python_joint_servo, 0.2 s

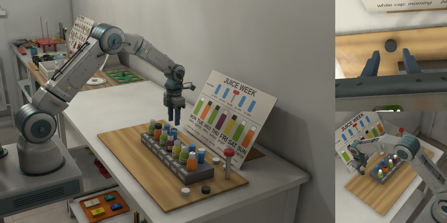R joints -6 43 3 83 -2 54 9, 648 79 912, 0 0 -100, 1 -100 0, 44. Torso joints 508. Base. Camera -108 -1207 1576, 45 80 -38, 87 -49 1
arm.servo_j([-0.105, 0.750, 0.046, 1.451, -0.043, 0.937, 0.153])
arm.gripper.move(0.044)
torso.move(0.508)
base.move(0.000, 0.000, 0.000)

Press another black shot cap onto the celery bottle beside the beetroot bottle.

arm.servo_j([-0.105, 0.764, 0.046, 1.457, -0.044, 0.911, 0.152])
